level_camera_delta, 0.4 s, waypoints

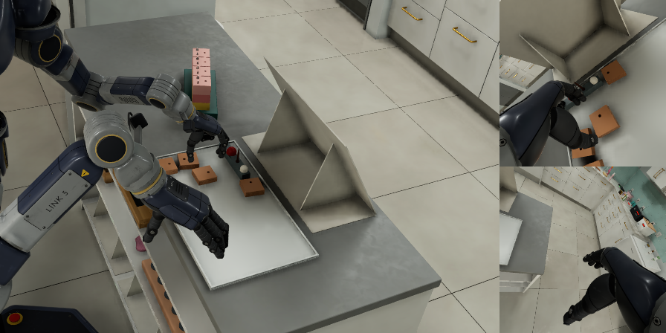R -35 790 778, 0 100 0, 100 0 0, 96, tips 15 -12 123, 21 106 124, 4 106 125, -13 107 122, -28 104 102. L -15 1079 1376, 0 100 0, -91 0 -42, 66, tips 15 -6 125, 24 -87 126, 6 -87 126, -10 -40 66, -22 -39 60. Base. Camera 1151, 6 63 78, 100 -9 0

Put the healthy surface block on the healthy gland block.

R500500500500500500500 L501506483500498500501t500500500i500500500m500499500r500500500l500500500 B500500500
